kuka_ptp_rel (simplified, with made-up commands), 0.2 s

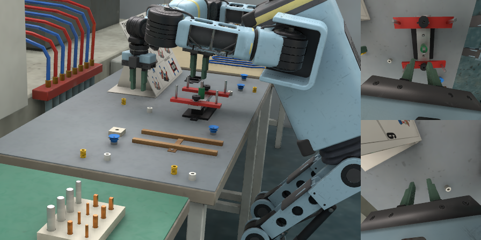R joints 123 8 -101 69 -83 82 -21, 580 -23 62, -1 0 -100, -99 17 1, 30. L joints 126 15 -87 118 97 -92 -3, 361 6 141, 1 0 -100, -96 27 -1, 30. Torso joints 369. Base. Camera -25 1723 581, 23 -92 -32, -96 -27 6

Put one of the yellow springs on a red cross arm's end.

R: PTP_REL {A1 -2.08, A2 -6.55, A3 0.21, A4 -12.72, A5 0.09, A6 0.26, A7 -5.97}
L: PTP_REL {A1 -1.23, A2 8.17, A3 0.15, A4 2.55, A5 -0.89, A6 -0.41, A7 -4.82}
